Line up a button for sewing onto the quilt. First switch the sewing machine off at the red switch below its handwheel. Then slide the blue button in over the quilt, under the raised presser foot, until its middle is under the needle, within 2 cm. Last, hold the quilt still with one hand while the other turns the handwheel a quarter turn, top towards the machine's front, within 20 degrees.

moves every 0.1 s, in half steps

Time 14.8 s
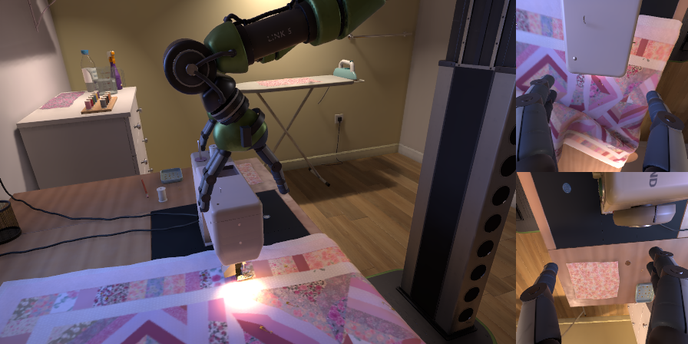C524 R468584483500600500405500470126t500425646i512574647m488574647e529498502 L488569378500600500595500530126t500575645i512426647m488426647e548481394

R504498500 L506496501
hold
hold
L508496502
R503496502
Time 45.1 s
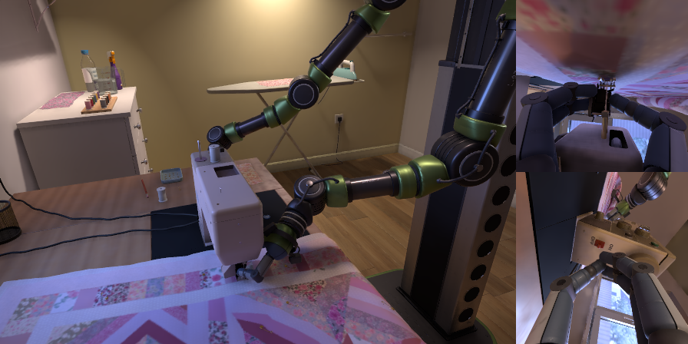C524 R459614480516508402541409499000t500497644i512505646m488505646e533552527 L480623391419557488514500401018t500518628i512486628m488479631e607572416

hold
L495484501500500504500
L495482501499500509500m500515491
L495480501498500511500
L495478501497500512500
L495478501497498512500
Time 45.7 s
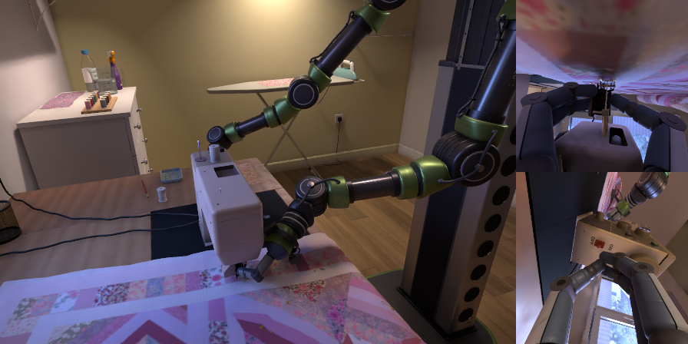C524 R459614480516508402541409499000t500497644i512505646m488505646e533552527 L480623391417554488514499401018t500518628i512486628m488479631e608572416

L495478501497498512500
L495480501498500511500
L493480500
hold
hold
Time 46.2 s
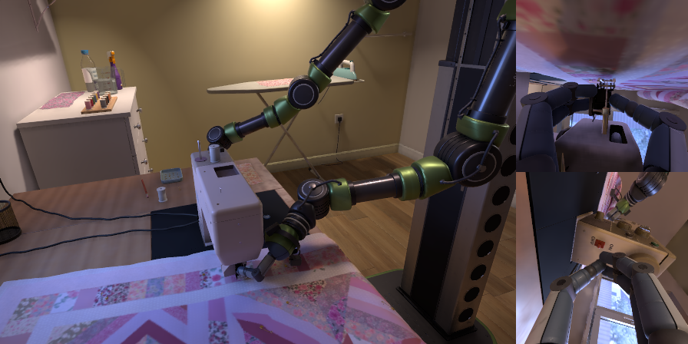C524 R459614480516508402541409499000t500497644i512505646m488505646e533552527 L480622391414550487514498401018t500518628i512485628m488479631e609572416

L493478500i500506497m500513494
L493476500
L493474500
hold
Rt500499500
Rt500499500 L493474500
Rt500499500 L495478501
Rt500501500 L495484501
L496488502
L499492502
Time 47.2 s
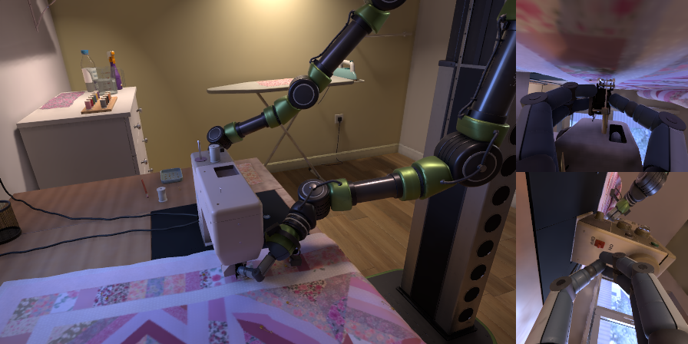C524 R459614480516508402541409499000t500497644i512505646m488505646e533552527 L480622391414550487514498401018t500517628i512485629m488479632e609572416

hold
L499492502
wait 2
L499486502t500493497i500503499m500507497
L499484502t500500499i500501500m500501500
Lt500502500i500498500m500499500
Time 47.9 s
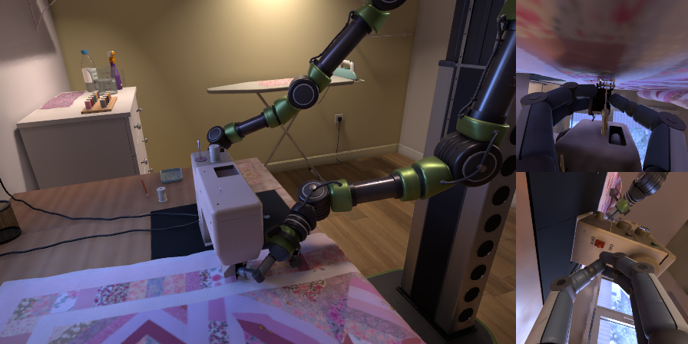C524 R459614480516508402541409499000t500497644i512505646m488505646e533552527 L480623391414549487514498401019t500518628i512485629m488478632e609572416

L501486503t500503500i500497500m500498500
Lt500503500i500495499m500497499
L502488504t500507500i500490500m500494499
L504490505i500489500m500496499
L507492504t500505501i500490500m500499499
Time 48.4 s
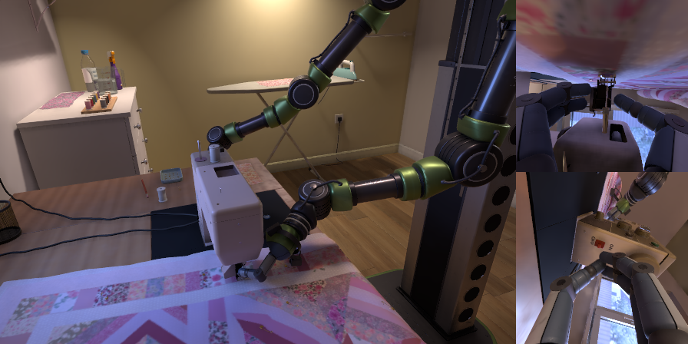C524 R459614480516508402541409499000t500497644i512505646m488505646e533552527 L480621391413548487514498401033t500525629i512477630m488473631e609572416

Li500496501
Li500500501
hold
hold
hold
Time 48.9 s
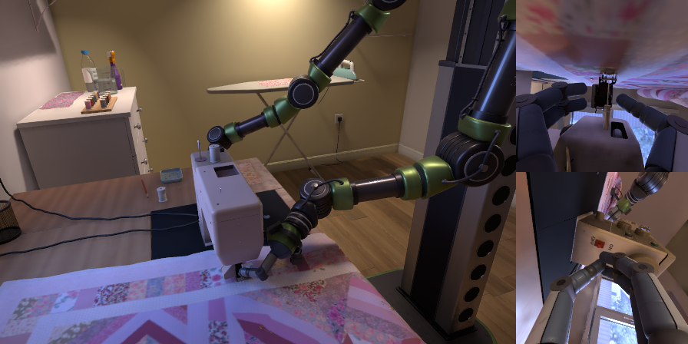C524 R459614480516508402541409499000t500497644i512505646m488505646e533552527 L481622392414549487514498401037t500527629i512473631m488473631e610572416

hold
L500500500
L498504499501500498500
L497510498502500497500
L495514497503500495500
L495514497
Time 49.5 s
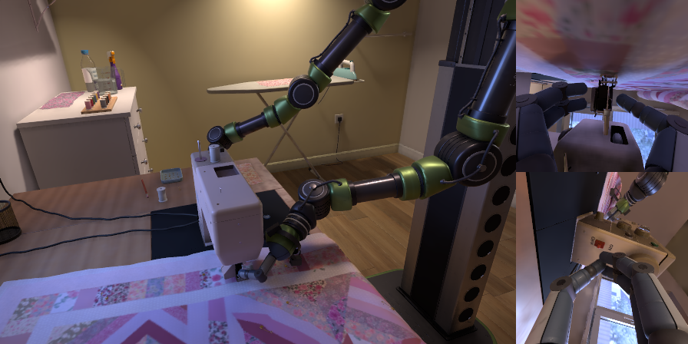C524 R459614480516508402541409499000t500497644i512505646m488505646e533552527 L480623392414550487514499401037t500527629i512473631m488473631e609572416

L497510498502500497500
L498504499
hold
hold
hold
Lt500492500i500509500m500509500
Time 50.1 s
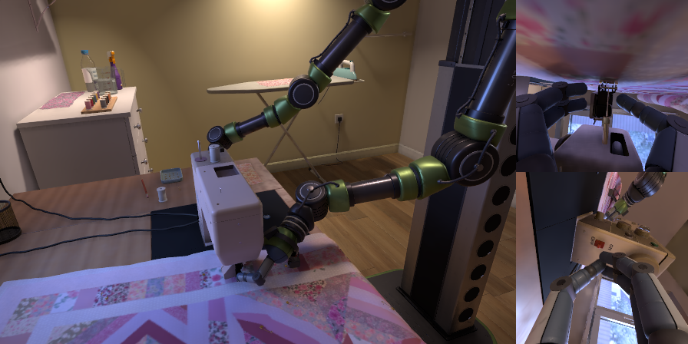C524 R459614480516508402541409499000t500497644i512505646m488505646e533552527 L479625391415552488514500401036t500527629i512474631m488474631e607572416

Lt500488500i500512500m500512500
Lt500489500i500512500m500512500
Rt500499500 Lt500498498i500501499m500501499
Rt500499500 Lt500493494i500502497m500505496
Rt500500499 Lt500488490i500505495m500509493
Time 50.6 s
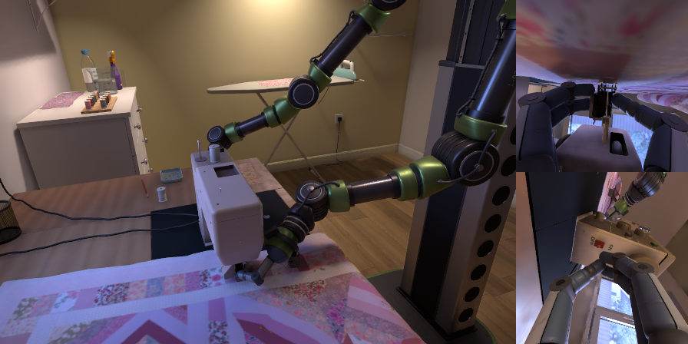C524 R459614480516508402541409499000t500496644i512505646m488505646e533552527 L479625391415552488514500401022t500521629i512483630m488480631e607572416

Rt500501500 Lm500510494
Lt500487493i500506498m500513494
Li500503500
hold
Lt500488494i500503500
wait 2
L501494503
L499490502
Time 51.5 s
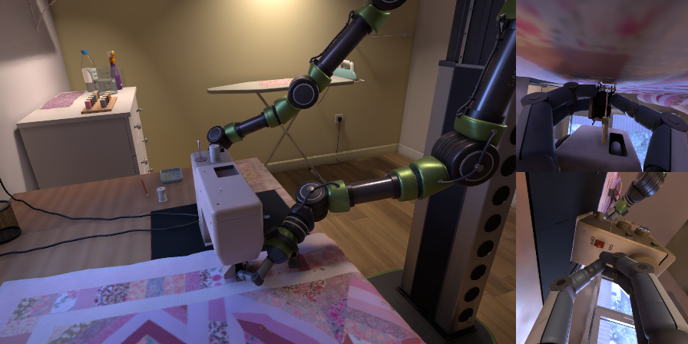C524 R459614480516508402541409499000t500497644i512505646m488505646e533552527 L479625391415552488514500401019t500519628i512486628m488480631e607572416

L499484502
L499480502m500514493
L497476501
L496472500
L495470501
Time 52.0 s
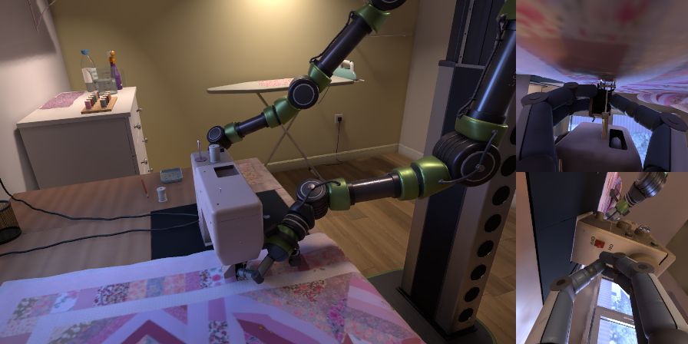C524 R459614480516508402541409499000t500497644i512505646m488505646e533552527 L480623391416553488514500401018t500518628i512486628m488479631e608572416

Ri500498500 L493470500i500502500m500514491
L493470500
L491468499
L491466499i500505497m500512494
L490464501
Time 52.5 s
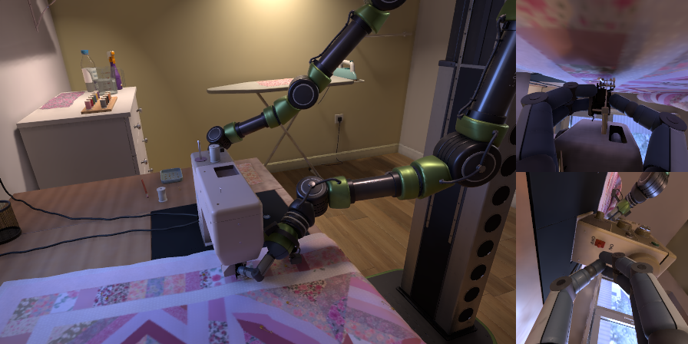C524 R458615480516508402541409499000t500497644i512505647m488505646e533552527 L480622391416553488514499401018t500517627i512485629m488479631e609572416

Lt500488493i500507496m500514494
hold
hold
L490470501
L490474501
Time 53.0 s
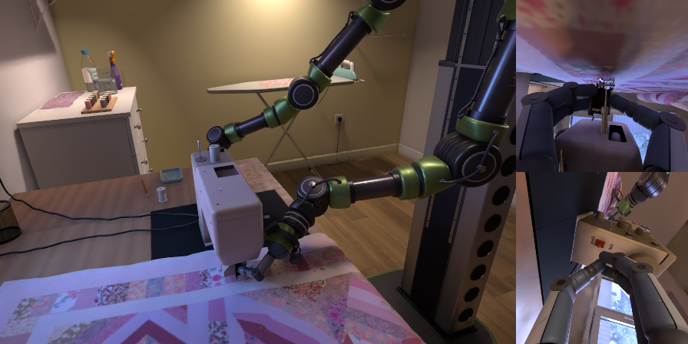C524 R458614480516508402541409499000t500497644i512505647m488505646e533552527 L480622391416553488514499401018t500517627i512485630m488478632e609572416

L492480502
L492484502
L493488503502498504500
L493490503
L493492503
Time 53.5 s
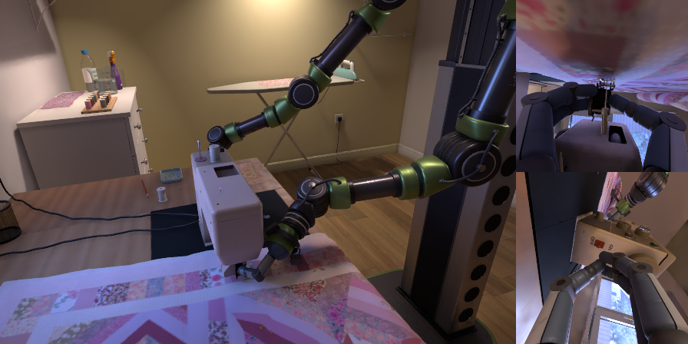C524 R459614480516508402541409499000t500497644i512505647m488505646e533552527 L480623391416553488514499401018t500517627i512485629m488479632e608572416

hold
L495488501
L495488501
hold
L495488504
L495488504
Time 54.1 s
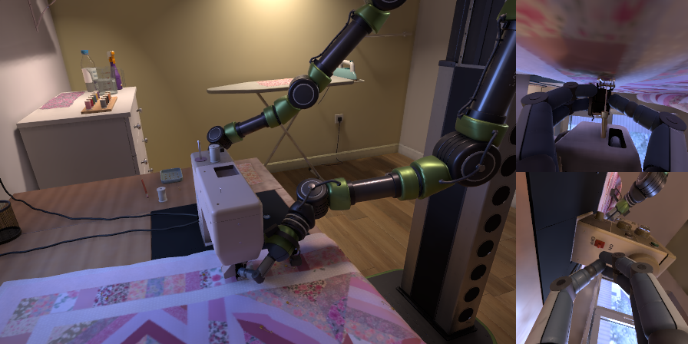C524 R459614480516508402541409499000t500497644i512505647m488505646e533552527 L480623391416553488514499401018t500517627i512485629m488479632e608572416

hold
L496488502
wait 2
L499492502t500494497i500504498m500508497
L502496501t500501500i500501500m500501500
L502498501t500501500i500498500m500499500
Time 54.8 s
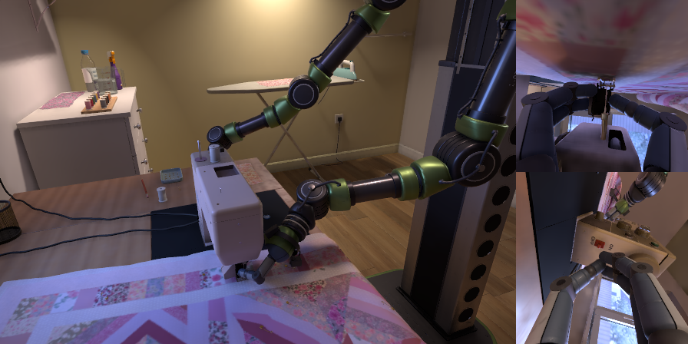C524 R459614480516508402541409499000t500497644i512505647m488505646e533552527 L480624391416552488514500401019t500518627i512486629m488478632e608572416

L502500501t500502500i500497500m500497500
L503500499t500503500i500495500m500496500
L504500500t500507500i500489500m500494499
L509500501t500508501i500490501m500497499
L509500501i500493501
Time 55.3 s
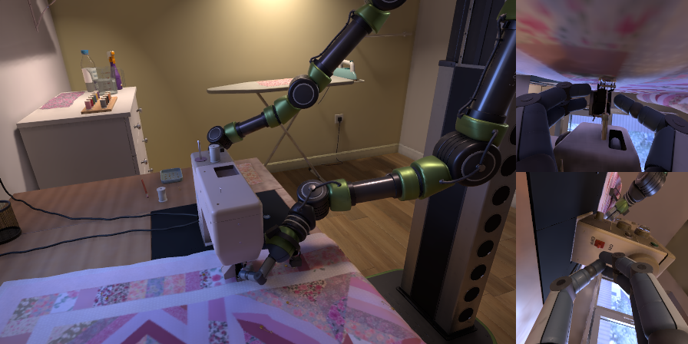C524 R459614480516508402541409499000t500497644i512505647m488505646e533552527 L480624391415552488514500401031t500524628i512478630m488473632e608572416

L509500501t500502501m500501499
hold
Lt500500501
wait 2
L506498501
L512496503
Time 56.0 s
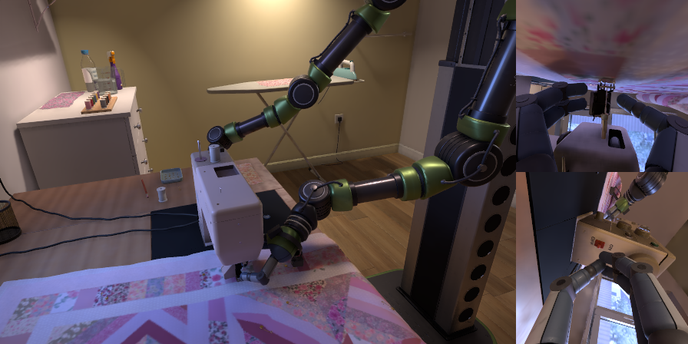C524 R459614480516508402541409499000t500497644i512505647m488505646e533552527 L481624391415552488515500401037t500528630i512474630m488473631e609572416

L524496507
L533494511
L542492516
L545490523
L536488536499500497500
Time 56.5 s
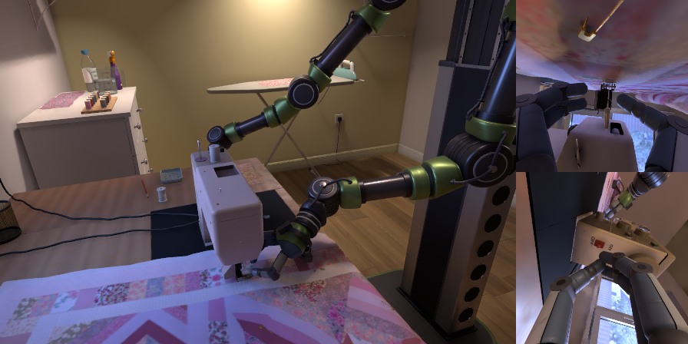C524 R459614480516508402541409499000t500497644i512505647m488505646e533552527 L487623394415552488515500401037t500528630i512474630m488473631e616573416

L525486551500500496500
L508484568502500492500
L498484581503500490500
L489482587502500489500
L487482590502500489500
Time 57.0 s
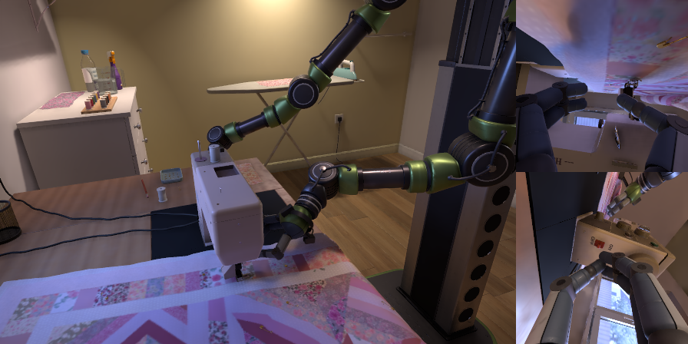C524 R459614480516508402541409499000t500497644i512505647m488505646e533552527 L489621408418556488515500401037t500528630i512474630m488473631e616573418

L487480583502500489500
L489484573502502489500
L490486555
L494492536
L496494521501500498500
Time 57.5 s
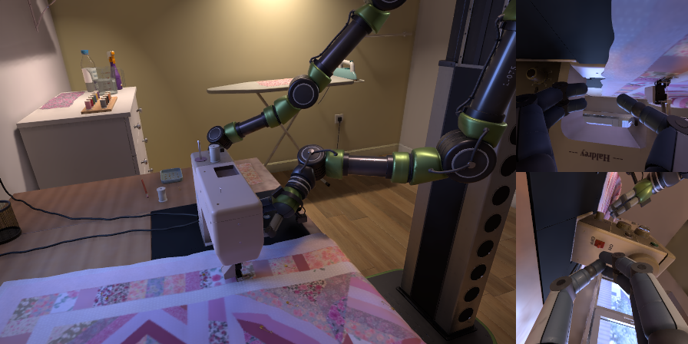C524 R459614480516508402541409499000t500497644i512505647m488505646e533552527 L487618421422561488514500401037t500528630i512474630m488473631e610572421

L502496508501500498500
hold
L503498499
hold
hold
L500500496
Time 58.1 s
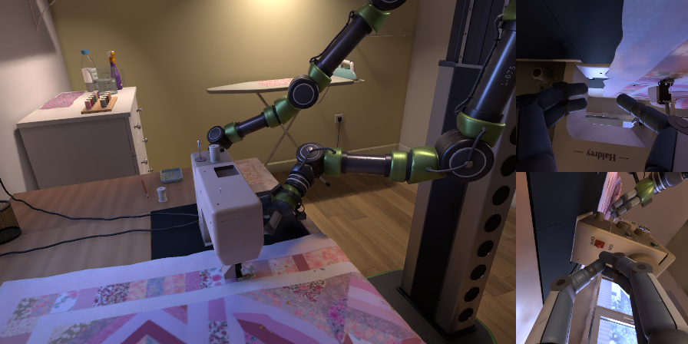C524 R459614480516508402541409499000t500497644i512505647m488505646e533552527 L487617423422562489514500401037t500528630i512474630m488473631e610572421

L498502492501498498500
L495504485500496496500
L489508479501494494500
L486512473501492491500
L485514467502490489500
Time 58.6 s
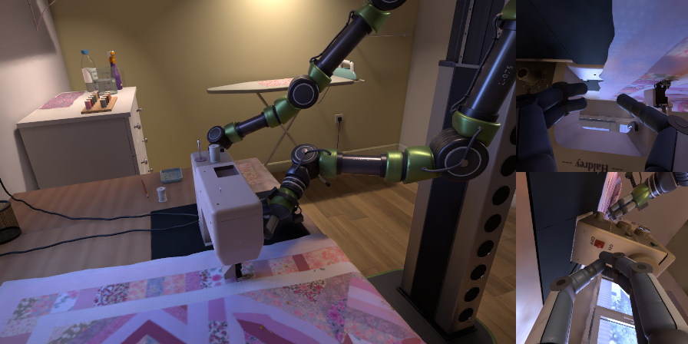C524 R459614480516508402541409499000t500497644i512505647m488505646e533552527 L485619420424564487517500401037t500528630i512474630m488473631e607571421

L485514467502490489500
L485512470503492490500
L490508478502494492500
L493504484
hold
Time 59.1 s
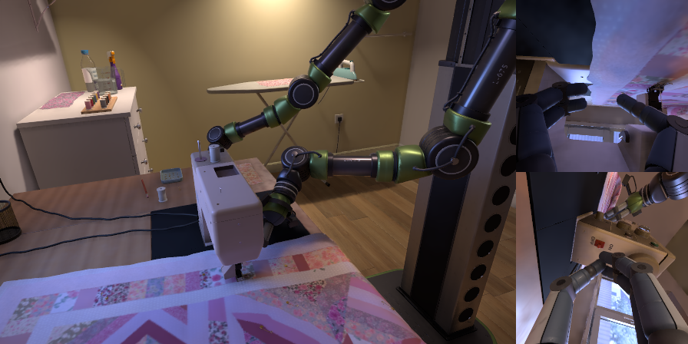C524 R459614480516508402541409499000t500497644i512505647m488505646e533552527 L482622415430569484522500403037t500528630i512474630m488473631e601570422

hold
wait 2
L504498498500496500500t500508504i500491504m500492504
L506498494499494502500t500516514i500483515m500483515
L510496492499488506500t500519515i500480515m500480515
L514494488497484510500i500486510
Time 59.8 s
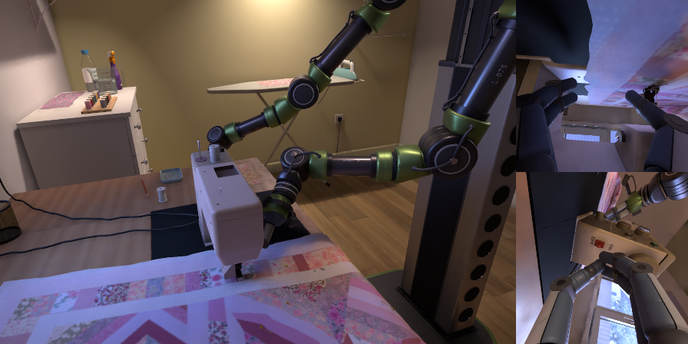C524 R459614480516508402541409499000t500497644i512505647m488505646e533552527 L483622413430568481527500404073t500545643i512455645m488455645e601570422

Rt500501500m500498499 L517492484496478514500t500507504
L520492479495472516500
L521490477495470516500
L521490477495468516500
L522490479497468517500
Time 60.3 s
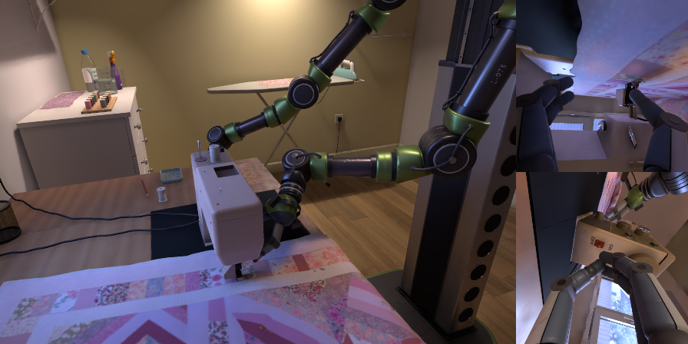C524 R459614480516508402541409499000t500497644i512505647m488505646e533552527 L486620409428560464545501411080t500549645i512452646m488452647e601570423

L521490477496468518500
L519492476494470517500
L516492477493470515500
L511492478494472513500
L506494478495474511500
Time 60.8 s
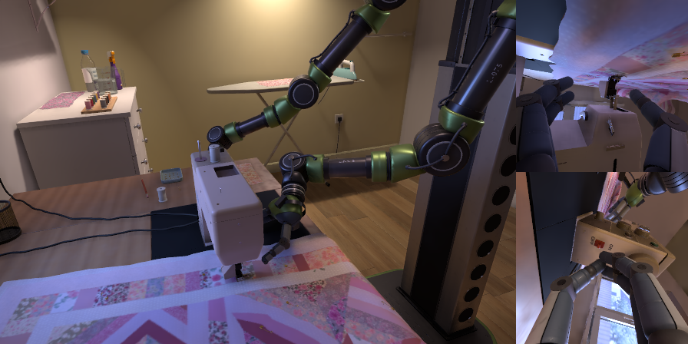C524 R459614480516508402541409499000t500497644i512505647m488505646e533552527 L489618404431550447563504422080t500549645i512452646m488452647e598569424

L502496478494476510500
L497496477494478510500
L496496479493480508500
L497494482494484506500
L499496486495488504500
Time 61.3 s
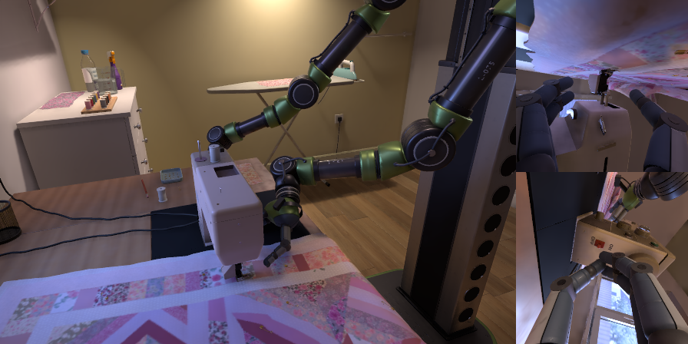C524 R459614480516508402541409499000t500497644i512505647m488505646e533552527 L489618400437544436572504431080t500549645i512452646m488452647e591566426

L499498490498492503500
L501500494
hold
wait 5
L502496497499500502500
L502494497
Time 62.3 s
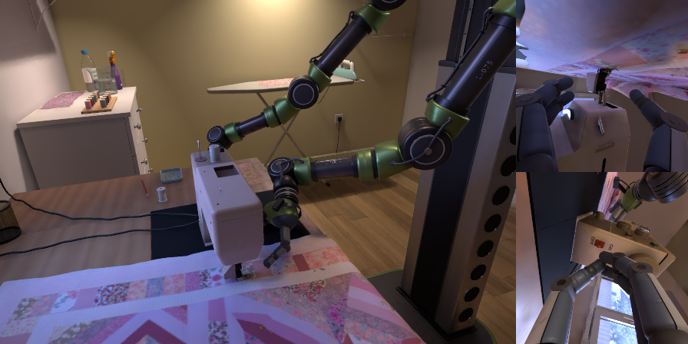C524 R459614480516508402541409499000t500497644i512505647m488505646e533552527 L489617399438542434575505434080t500549645i512452646m488452647e589566426

L500492496495500504500
L499490495494500506500
L499490495493500508500
L499488495493500508500
L500488496491500506500
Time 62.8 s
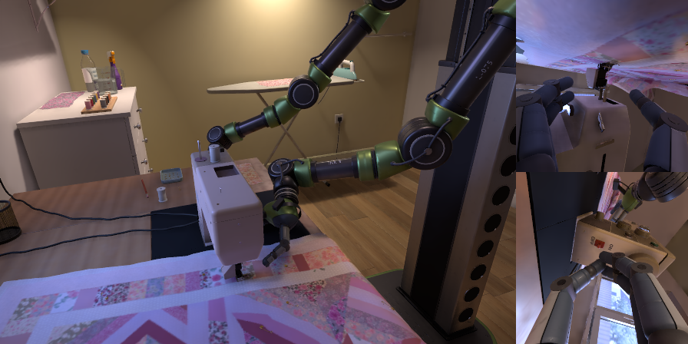C524 R459614480516508402541409499000t500497644i512505647m488505646e533552527 L488616398437537432575505434080t500549645i512452646m488452647e589566426

L502488497490500508500
L501488498489500510500
L503488499489500510500
L501488498489500510500
L501486498491500511500
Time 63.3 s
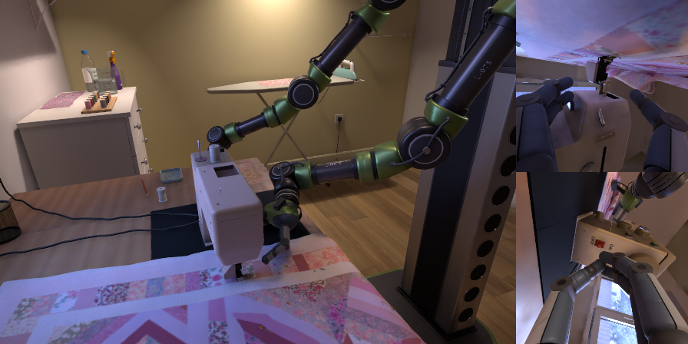C524 R458615480516508402541409499000t500497644i512505647m488505646e533552527 L488614398435529430574504433081t500549645i512452646m488451647e589565427

L501486498493500512500
L503486499494500510500
L503488499
hold
hold
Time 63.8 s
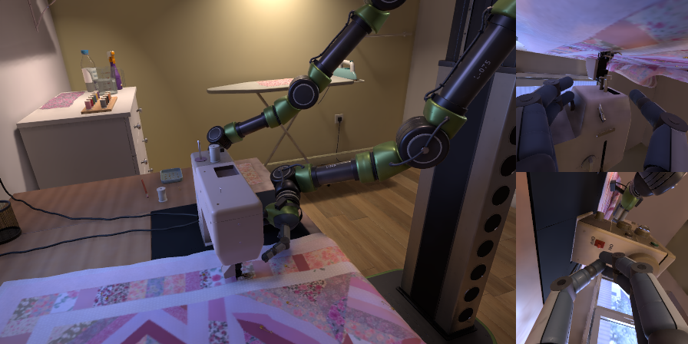C524 R459614480516508402541409499000t500497644i512505647m488505646e533552527 L488613398434523428574503433080t500549645i512452646m488452647e588565427

hold
hold
hold
hold
hold
Rm500499500 L501492498501498505500m500499500
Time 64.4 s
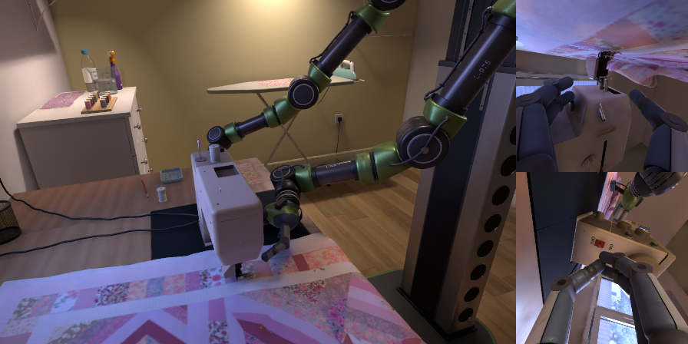C524 R459614480516508402541409499000t500497644i512505647m488505646e533552527 L488612398434523429574503433080t500549645i512452646m488452647e588565427

L501490498499498506500
L501488498498500508500
Rt500500499 L501486498497500510500
Rt500500499 L501486498495500511500
Rm500498499 L501484498495498511500
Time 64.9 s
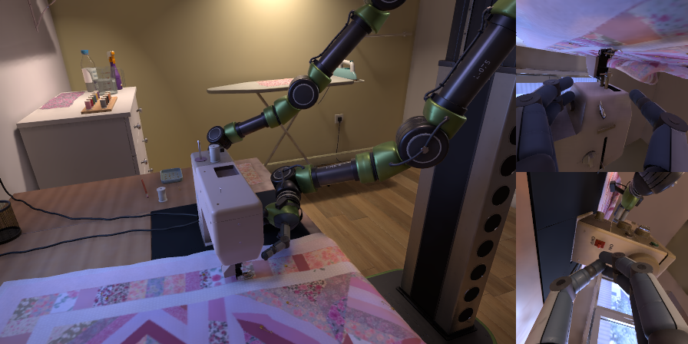C524 R459614480516508402541409499000t500496644i512505647m488505647e533552527 L488611398433518428574504433080t500549645i512452646m488453647e588565427

Rt500501500 L501484498494498510500m500498500
L501482498494500510500
L501480498495500511500
L504498500502500501500
Lm500497499
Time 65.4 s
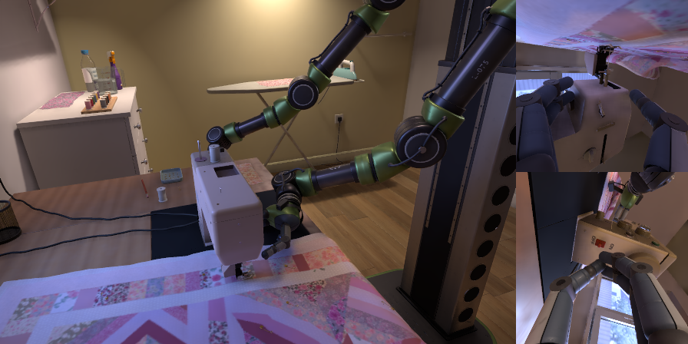C524 R458615480516508402541409499000t500496644i512504647m488505646e533552527 L488611397433513427573501432080t500549645i512452646m488452647e587565428

hold
hold
L503498499m500497500
hold
L503496499503500502500
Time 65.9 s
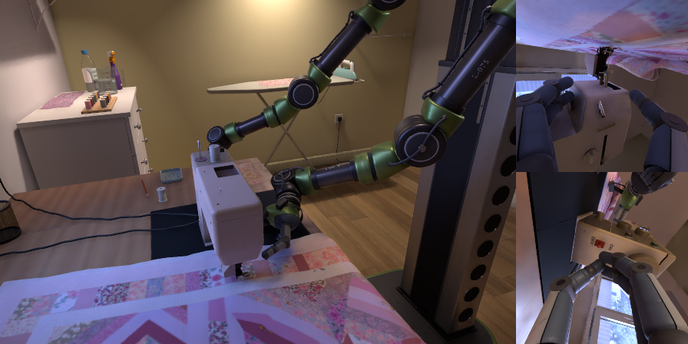C524 R459615480516508402541409499000t500496644i512504647m488505646e533552527 L488611397433515427574502433080t500549645i512452646m488452646e587565428

L504498500504500500500
L503502502507500500500
L504506505512500496500
L505510508518500494500
Rt500502500 L508514510522500487500
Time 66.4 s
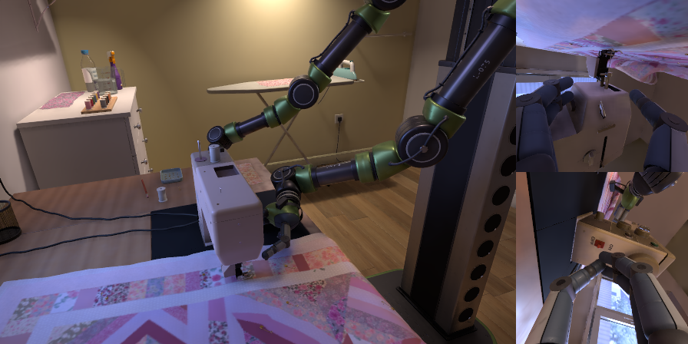C524 R459614480516508402541409499000t500496644i512504647m488505646e533552527 L488612398434520428574504433081t500549645i512452646m488451647e588565427

L514518511525500482500m500499500
L519518514526500481500m500501500
Rt500500499i500499499 L525514517526500481500m500502500
Rt500499500m500499500 L530510520522500483500
Rt500500499 L530508520517500484500
